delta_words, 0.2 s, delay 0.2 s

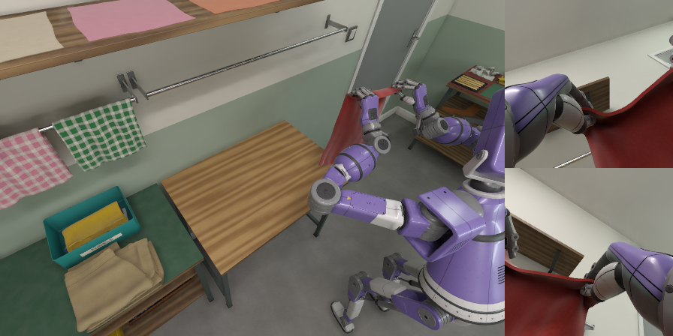R 584 522 897, -66 7 75, -3 -100 8, 0, tips 16 40 124, 21 52 126, 6 51 127, -13 47 122. L 419 521 840, -26 8 96, 2 100 -8, 0, tips 16 -45 122, 21 -57 126, 3 -52 124, -12 -50 122. Base. Camera 1052, 2 75 66, 100 -2 0

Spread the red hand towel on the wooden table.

R down 1 away 1 tipaway 0t504539478i497474487m499486492r500501500 L away 1 tipaway 0t505470482i499523490m502507496r500499500 B492571466
